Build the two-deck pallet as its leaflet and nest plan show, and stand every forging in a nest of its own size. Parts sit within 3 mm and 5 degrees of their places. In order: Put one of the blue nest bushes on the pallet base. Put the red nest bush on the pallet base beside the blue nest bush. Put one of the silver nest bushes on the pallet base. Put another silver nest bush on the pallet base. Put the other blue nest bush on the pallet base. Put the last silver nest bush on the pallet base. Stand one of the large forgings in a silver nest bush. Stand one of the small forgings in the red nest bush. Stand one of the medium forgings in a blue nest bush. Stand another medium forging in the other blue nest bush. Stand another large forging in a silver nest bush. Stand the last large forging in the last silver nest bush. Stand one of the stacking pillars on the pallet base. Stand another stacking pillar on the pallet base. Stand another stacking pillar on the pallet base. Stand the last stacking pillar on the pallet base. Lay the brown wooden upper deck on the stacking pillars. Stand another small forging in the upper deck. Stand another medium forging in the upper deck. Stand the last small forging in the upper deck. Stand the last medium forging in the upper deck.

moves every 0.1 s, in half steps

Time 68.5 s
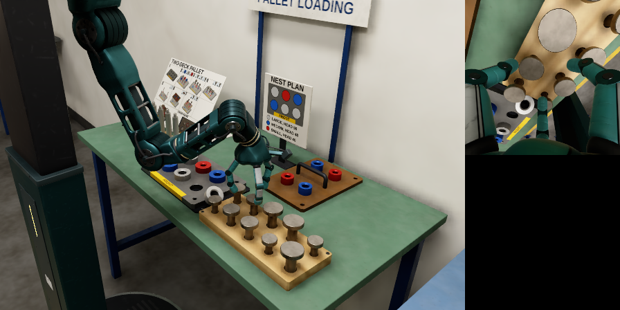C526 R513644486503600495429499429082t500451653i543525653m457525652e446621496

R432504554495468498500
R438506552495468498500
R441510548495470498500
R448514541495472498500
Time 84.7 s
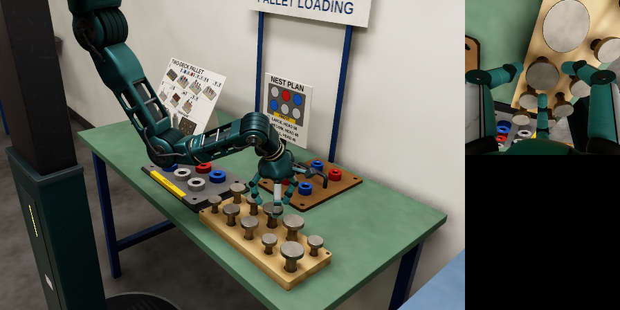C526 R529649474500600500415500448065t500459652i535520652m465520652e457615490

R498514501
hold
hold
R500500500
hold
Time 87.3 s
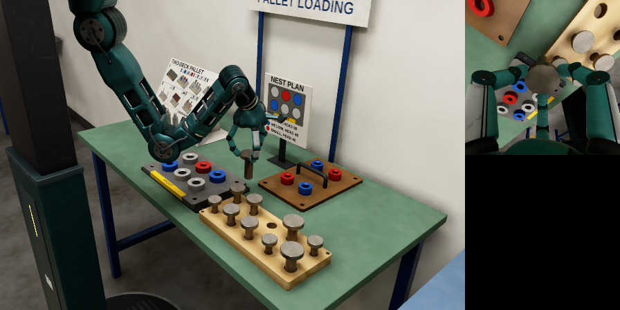C526 R512630516500600500433500426049t500467651i529517652m472516651e454619504

R447502598501478502500
R438500593500480500500
R431500586502480499500
R425500582503480501500
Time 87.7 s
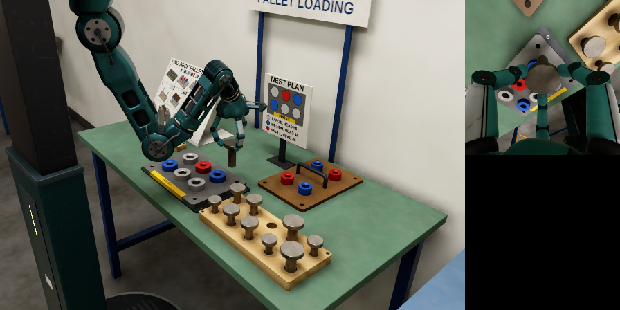C526 R498631535500600500445500416049t500467651i529517652m472516651e446622512

R423500578501480502500
R423500578501480502500
R423500578501480502500
R423502578501480502500
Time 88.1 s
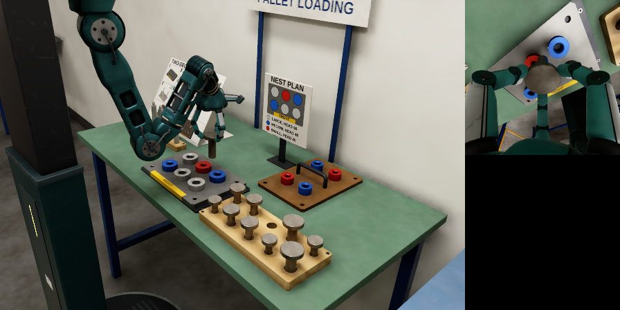C526 R481631552500600499459499409049t500467651i529517652m472516651e438624516

R423504578502480499500
R425506577502480499500
R432512569503482501500
R446518555501486502500
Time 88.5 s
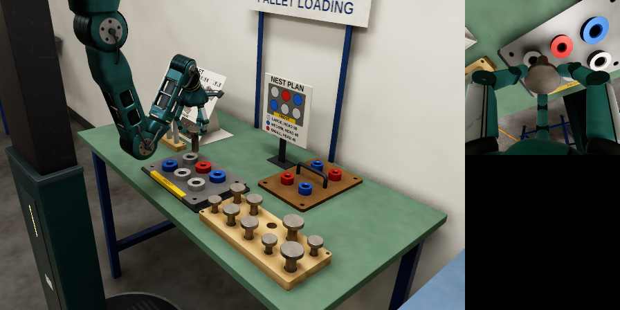C526 R466634567500600500472500404049t500467651i529517652m472516651e431625519

R465524535501492502500
R482524519503496501500
R494514505
R498502501500498500500
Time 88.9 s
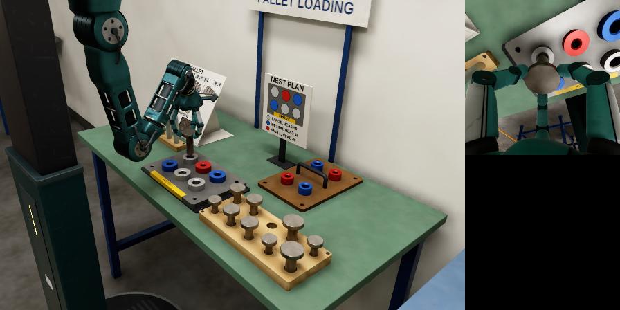C526 R462639571500600500474500403049t500467651i529517652m472516651e427626518

hold
hold
R502502499
R501508497
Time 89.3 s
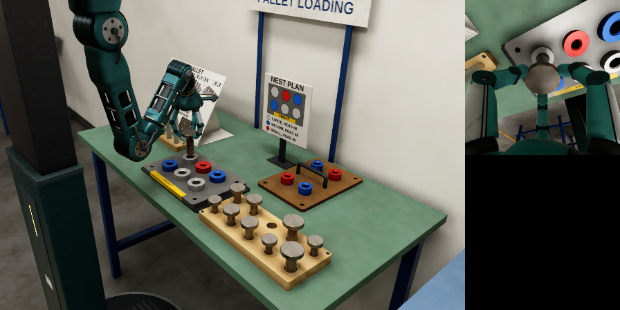C526 R463639571500600500475500403049t500467651i529517652m472516651e427626518

R499510498
R500510500
R500514500
R500520500
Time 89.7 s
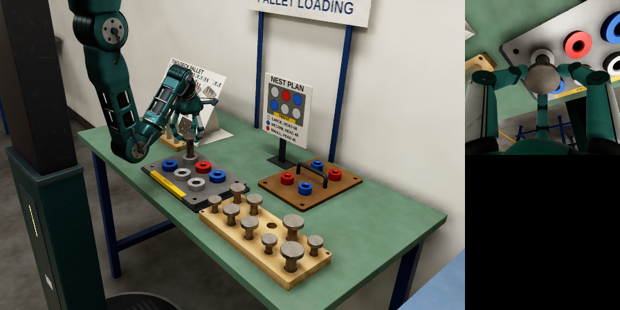C526 R463643571499600500475500403049t500467651i529517652m472516651e425626516

R499524498
R499528498
R500526500
R500522500
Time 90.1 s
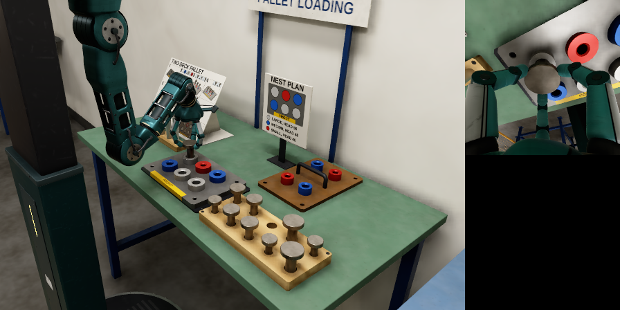C526 R463649571499600500475499403049t500467651i529517652m472516651e422627513

R500514500502500499500
R499508498
hold
hold
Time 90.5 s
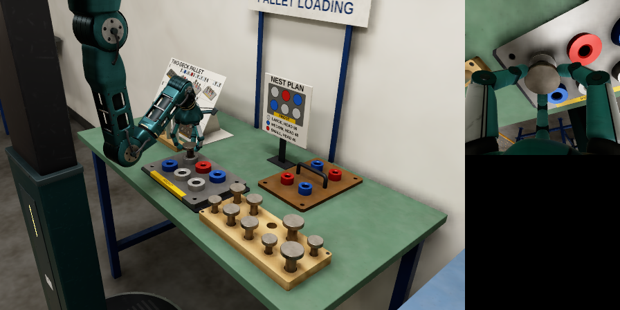C526 R463651571500600501475500403049t500467651i529517652m472516651e421627511

R500500500
hold
R500502500t500516494i478488491m522488491
Rt500506499i492496498m508496498
R500500500t500499500i501500500m499500500
R500500500t500499500
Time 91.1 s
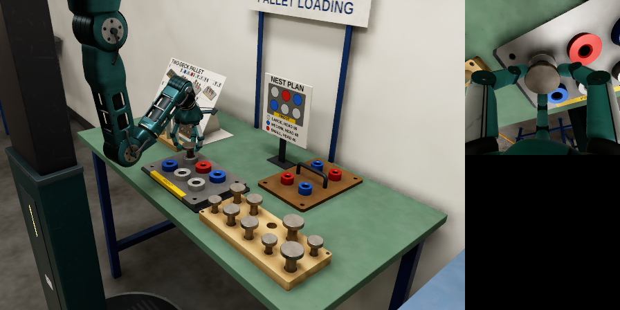C526 R463651571500600500475500403052t500465652i530517652m470517652e421627511

R500498500t500499500i501501500m499501500
R500488500t500498500i502501500m499501500
R500478496498502501500t500497500i503502500m498501500
R507474477498510501500m498501500
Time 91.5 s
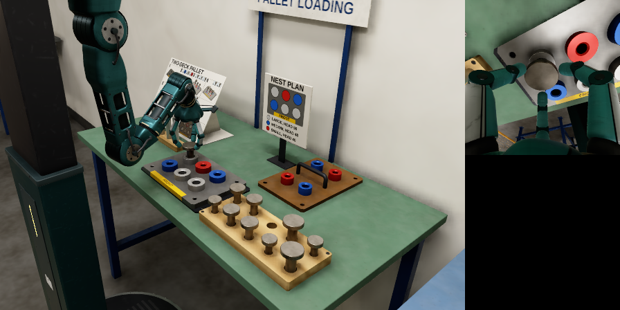C526 R463648570499600500474500404057t500463652i533519652m468518652e422627512

R516476453500518500500t500498500m498501500
R524486426500526500500t500498500i501501500m498501500
R528496406500532500500m498501500
R530500399499536498500
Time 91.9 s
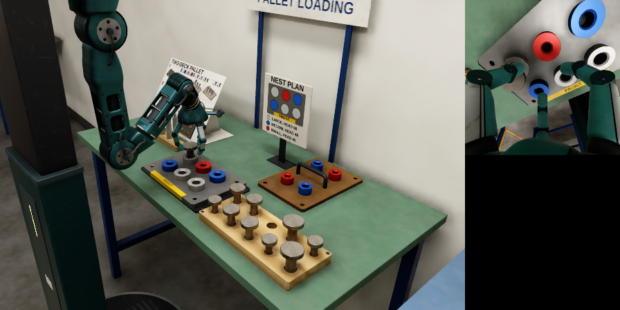C526 R468645554499600501454500411062t500461652i534520652m466520652e418627508

R531502398497536499500i501501500
R532502400498536501500
R532502400498536501500
R532502400497536499500
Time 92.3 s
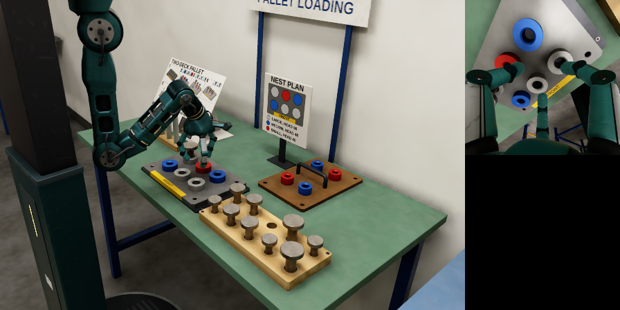C526 R475646532499600501432500426063t500460652i535520652m466520652e412627505

R531504398497536499500
R531502398497534499500
R532502400497534499500
R534502399497536499500
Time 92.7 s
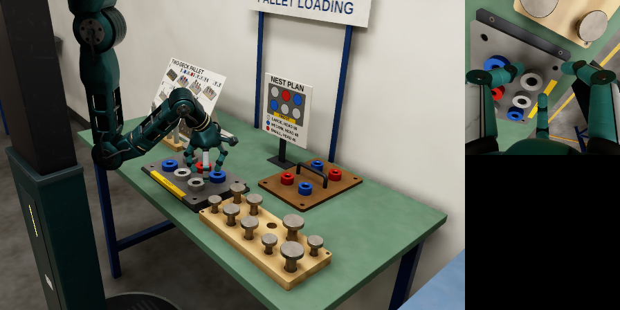C526 R482646511500600501416500446063t500460652i535520652m466520652e413627507

R532504400497536499500
R530504410498532501500
R524506426498526501500
R518510446497518499500
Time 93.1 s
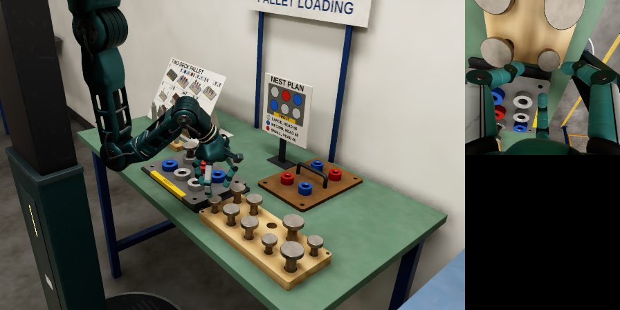C526 R487647493499600501406500466063t500460652i535520652m466520652e420627506

R512512464497512499500
R505508482
R502502495
hold
R500500500500502500500
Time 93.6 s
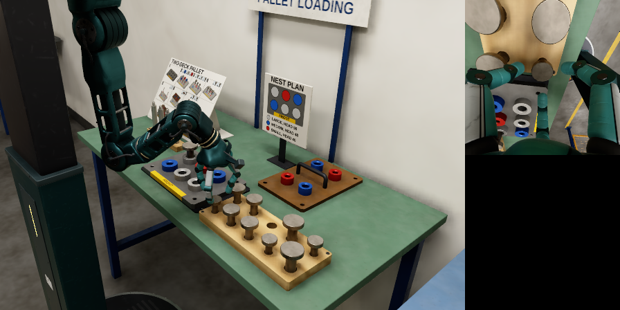C526 R489649490500600500405500469063t500460652i535520652m466520652e421627505

hold
hold
R501508502t500502500i498499500m502499500
R501518502497498499500t500504500i496498500m504498500
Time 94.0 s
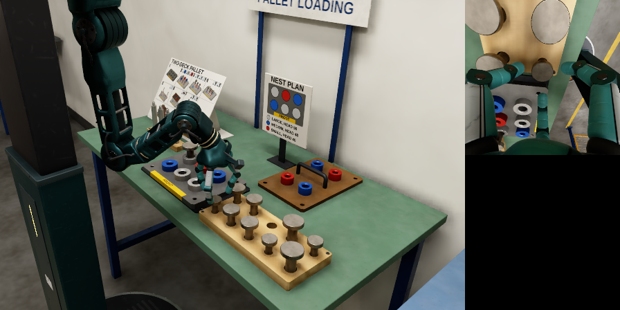C526 R489649490500600500405500470062t500461652i535520652m466520652e421627505

R500524500
R500524500t500504500i496498500m504498500
R500520500t500501500i498499500m502499500
R500512500t500509498i489494497m511493497
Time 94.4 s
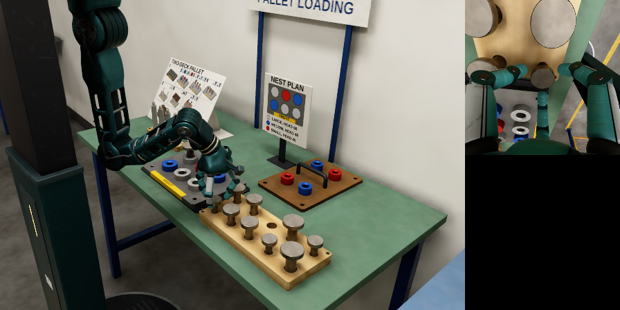C526 R489654490500600499405500469052t500465652i530517652m470517652e418627507

R500506500t500501500i499499500m501499500
Rt500507498i491495497m509495497
Rt500497502i504502502m496503502
hold
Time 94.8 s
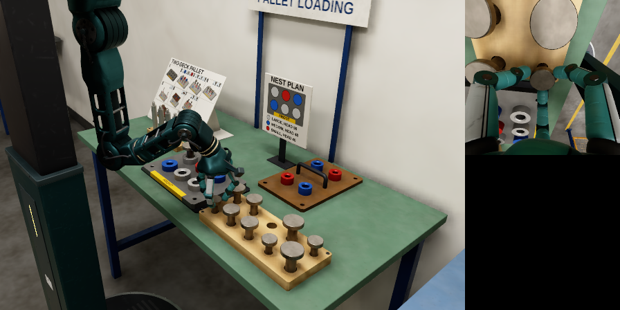C526 R489655490500600499405500469039t500471651i524514651m476514651e417627507

hold
hold
hold
hold
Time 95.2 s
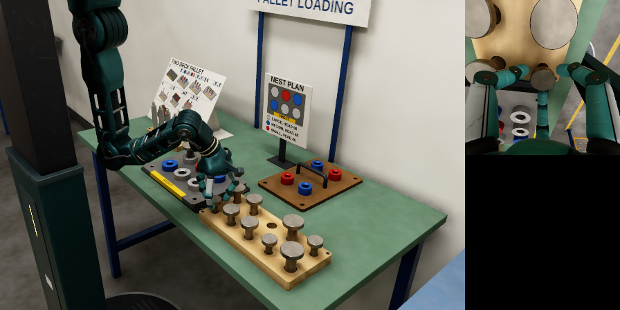C526 R489655490500600499405500469049t500467653i529517653m472516653e417627507

hold
Rt500504500i497499500m503498500
Rt500510500i493496500m508496500
Rt500503499i497498499m503498499
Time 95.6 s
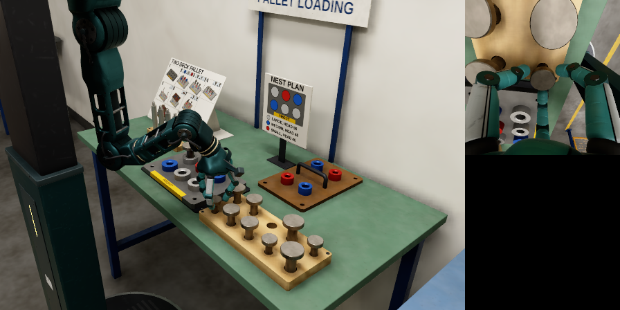C526 R489655490500600499405500469042t500472653i526515653m474515653e417627507

Rt500510496i487492495m513492495
Rt500518492i478487489m522487489
Rt500524489i472484484m528484484
R500498500
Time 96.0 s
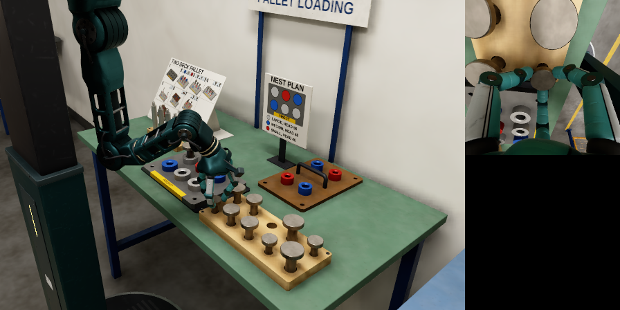C526 R489655490500600499405500469033t500475652i522513651m479512651e417627507

R500488500502500499500
R500474500
R500458500
R499444507500498500500
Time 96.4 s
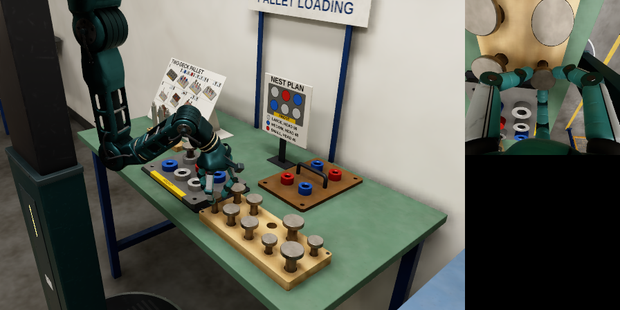C526 R489650490500600500405500469033t500475652i522513651m479512651e420627506

R494448536500488500500
R488462567501478502500
R482478591501472502500
R480490603500470500500
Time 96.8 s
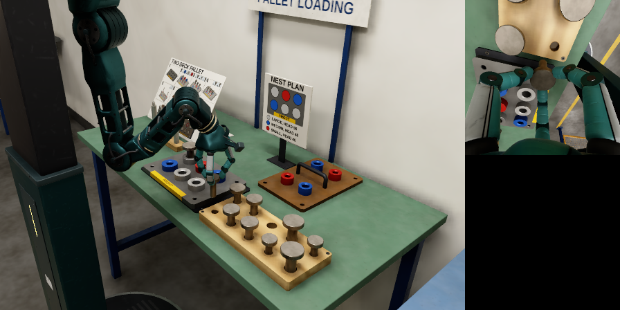C526 R486642502500600500410500457033t500475652i522513651m479512651e422627506

R479496606502468499500
R478496604503466501500
R478496604503466501500
R480496607502468499500
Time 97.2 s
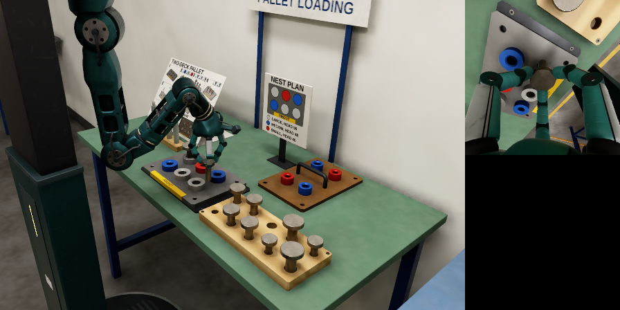C526 R481641525500600500423500436033t500475652i522513651m479512651e419627507

R482496607502468499500
R481498605503468501500
R482500593503470501500
R486500576502476499500
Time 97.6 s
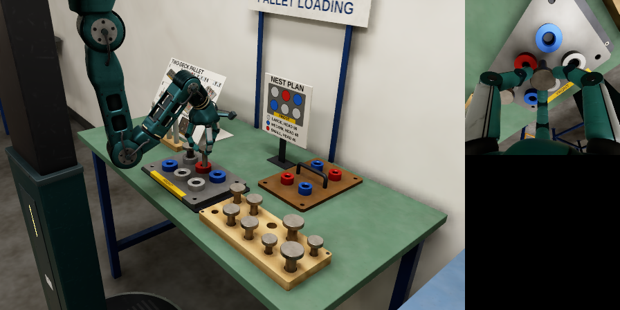C526 R477641546500600500440500420033t500475652i522513651m479512651e423627510

R489506555503482501500
R495510537503488501500
R497506519
hold
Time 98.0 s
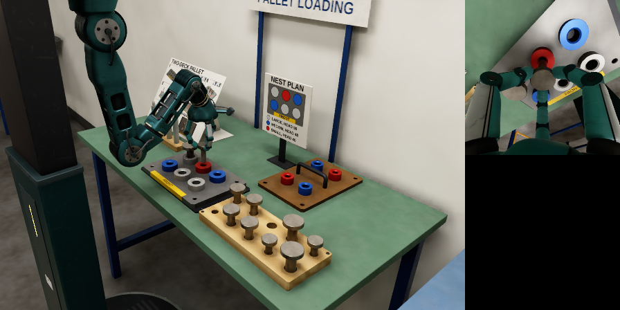C526 R476643555500600500448500415033t500475652i522513651m479512651e424627512

hold
hold
R500504500
R499510498
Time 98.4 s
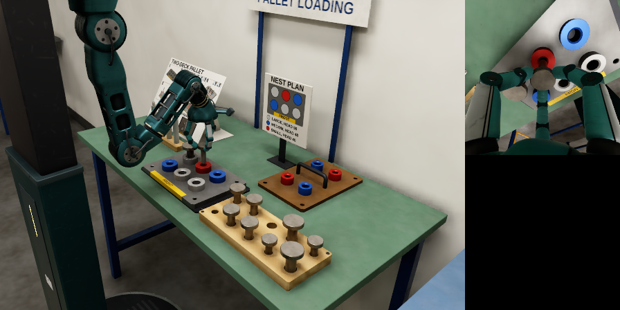C526 R476643555500600501447501415033t500475652i522513651m479512651e424627511

R499512498
R500512500
R500516500
R497522499
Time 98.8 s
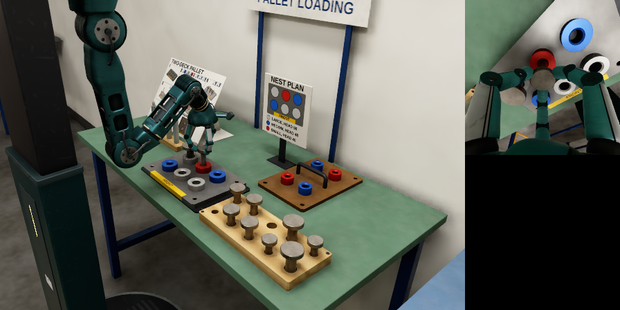C526 R476647555500600501447500415033t500475652i522513651m479512651e422627510

R500526500
R500530500
R500528500
R499524498
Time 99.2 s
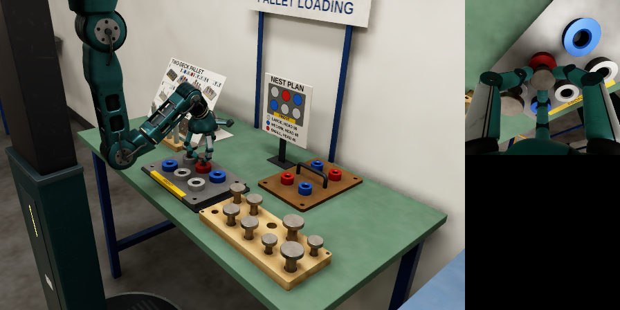C526 R476653555500600501447500415033t500475652i522513651m479512651e419627508

R500516500
R500510500
hold
Ri474483484
Ri474483484
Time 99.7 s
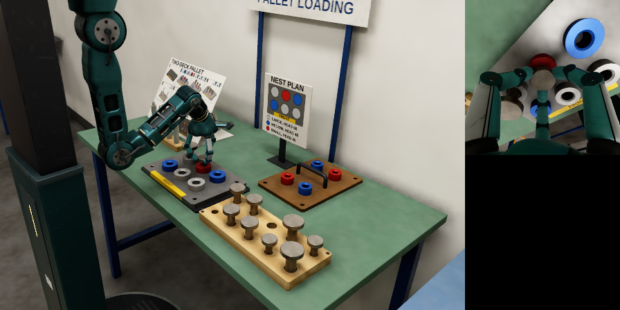C526 R476655555500600501447501415033t500475652i522513651m479512651e417627507

Ri474483484
R500504500t500517492i480487489m520488489
R500502500t500506498i493495497m507496497
Rt500499500i501500500m499500500
R500500500t500499500
R500498500t500499500i501501500m499501500
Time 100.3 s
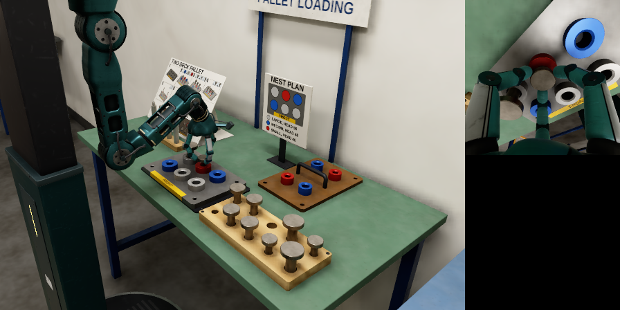C526 R475655555500600501447501415037t500473652i524514652m477513652e417627507

R500490500498500501500t500498500i501501500m499501500
R501480497t500494500i505503500m495503500
R511472480497504499500t500490500i508504500m492505500
R522470460499510498500t500493500
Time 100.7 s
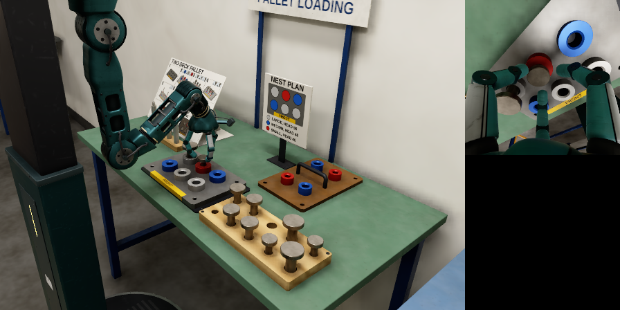C526 R477650552500600499446500416052t500465652i530517652m471517652e419627508

R534478439500514500500i504502501
R544486421500518500500m498501501
R549492413500520500500
R549492413498520501500
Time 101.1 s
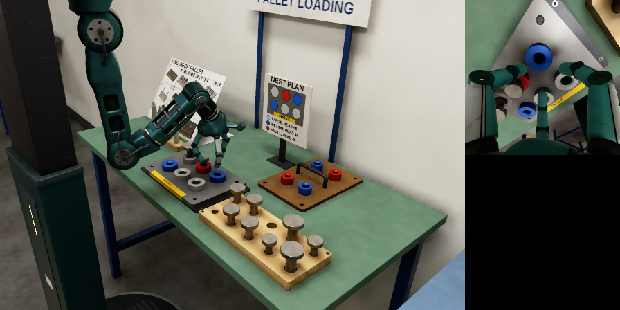C526 R486647535500600501435500424057t500463652i532519653m468519653e422627508

R549492413498520501500
R547494413498520501500
R547494413497520499500
R547494413497520499500
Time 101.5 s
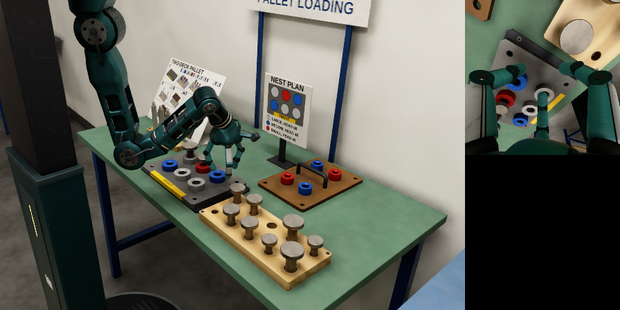C526 R497646517500600500424500435057t500463652i532519653m468519653e429627507

R542494422500518500500
R535498436500514500500
R526504456497510499500
R516508471497508499500
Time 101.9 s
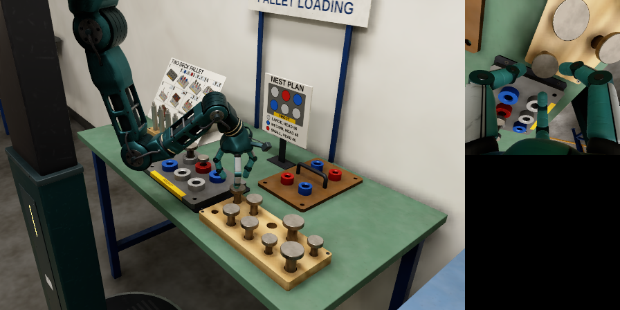C526 R504646505499600500418500442057t500463652i532519653m468519653e435625504

R507506486
hold
R500500500
hold
R500502500
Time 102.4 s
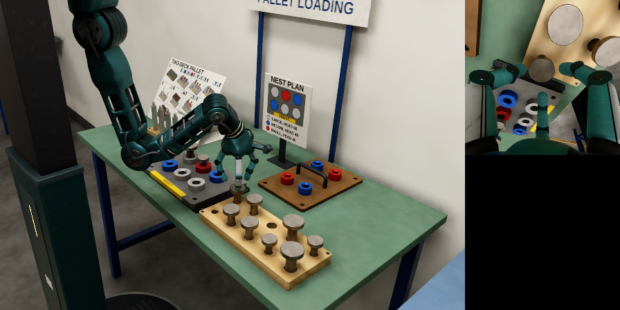C526 R504647503500600500418500443057t500463652i532519653m468519653e435625503

R503508501
R505518502
R504524500
R502524499
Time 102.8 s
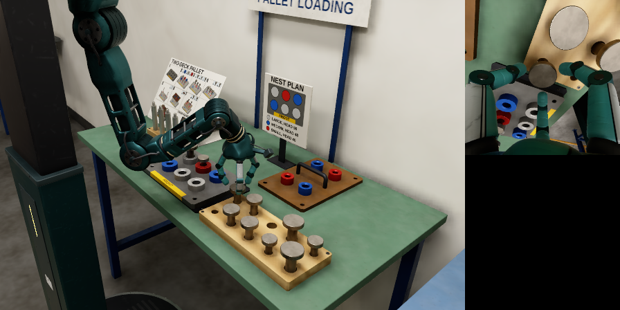C526 R505651503500600500418500443057t500463652i532519653m468519653e434625504

R500520500
R498514501
hold
R500502500
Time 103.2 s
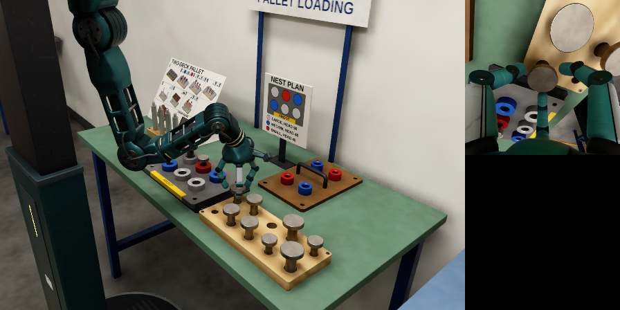C526 R505653503500600500418500443057t500463652i532519653m468519653e433626504

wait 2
Rt500502501i497498500m503498500
Rt500507501i493496500m508495500
Rt500503500i498499499m502499499
Rt500508498i490494497m510494497
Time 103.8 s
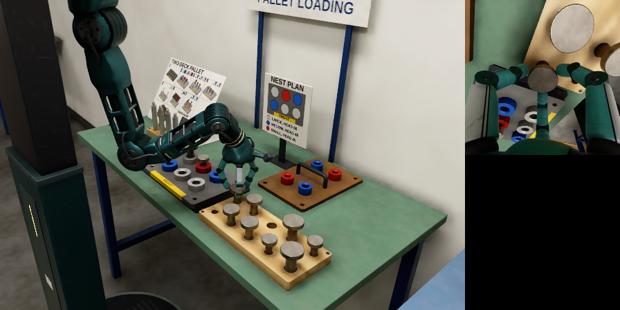C526 R505653503500600500418500443047t500468653i528516652m473516653e433626504

Rt500516494i480488492m520488491
Rt500524490i471483485m529483485
R500498500t500523490i471484485m529483484
R500488500
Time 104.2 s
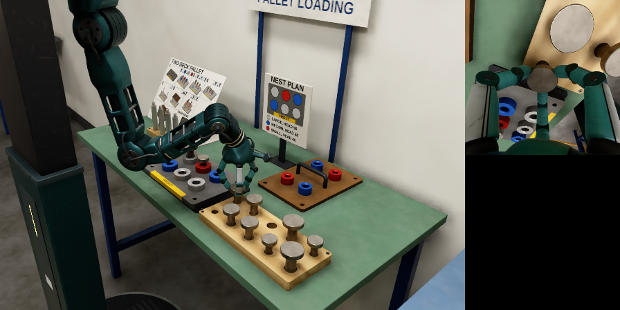C526 R505653503500600500418499443041t500471652i525514651m475514652e433626504

R501478502
R500462504
R494452511502498499500
R483456536502494499500
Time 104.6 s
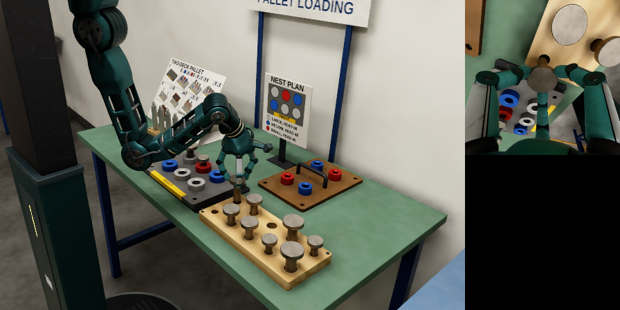C526 R504645505500600500418500442041t500471652i525514651m475514652e436625504

R472470561500490500500
R464480577500488500500
R462484582500486500500
R461484585500486500500
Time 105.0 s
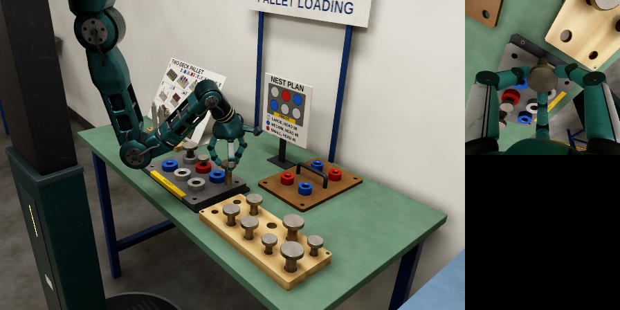C526 R497641522500600500424500435041t500471652i525514651m475514652e433626507

R464484582500486500500
R467486574503488501500
R471492563503490501500
R480500544500492500500
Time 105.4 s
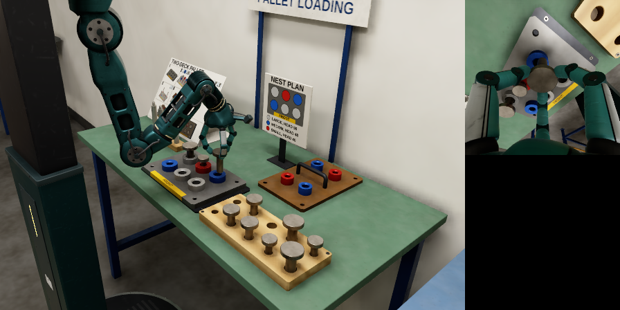C526 R490639537500600500430500429041t500471652i525514651m475514652e430626510

R488504527500494500500
R495504513
hold
hold
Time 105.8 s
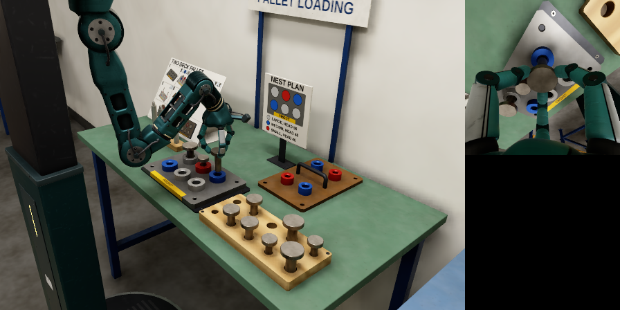C526 R489641539500600500431500427041t500471652i525514651m475514652e429626511

hold
R496502502
R496508500
R497512499
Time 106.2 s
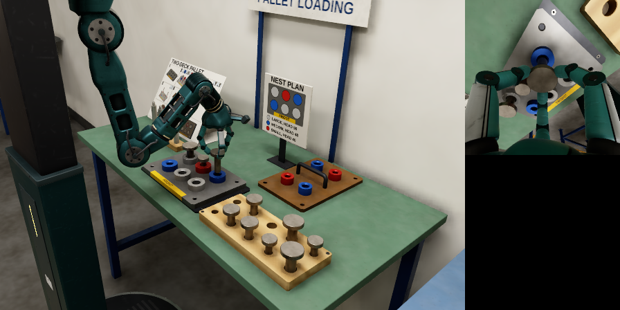C526 R488642539500600500431500427041t500471652i525514652m475514652e428627511

R499512498
R498516501
R500520500
R500526500
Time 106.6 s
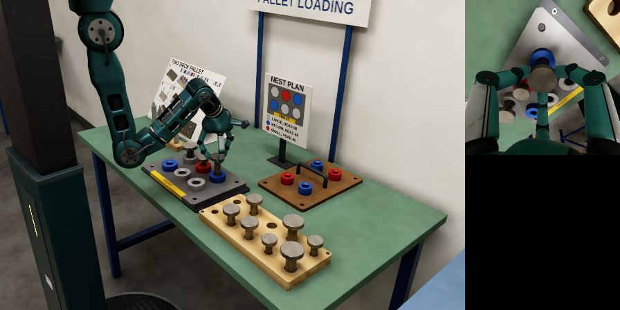C526 R488646539500600500431500427041t500471652i525514651m475514652e425627510

R500528500
R498526501
R497522499
R499516498
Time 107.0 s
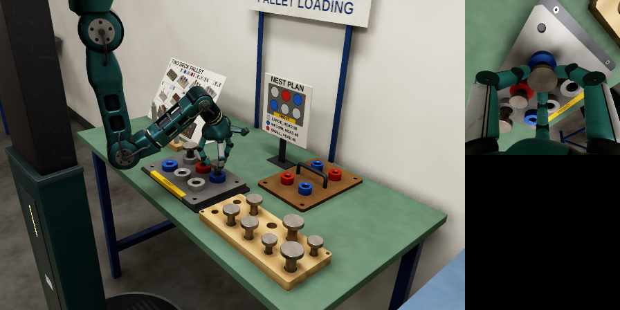C526 R488652539500600500431500427041t500471652i525514652m475514652e422627508

R500510500
hold
R500500500m528483484
Rm528483484
Rm528482484
R500502500t500517493i479487489m521486489
Rt500506498i492495497m508495497
Rt500499500i500500501m499500500
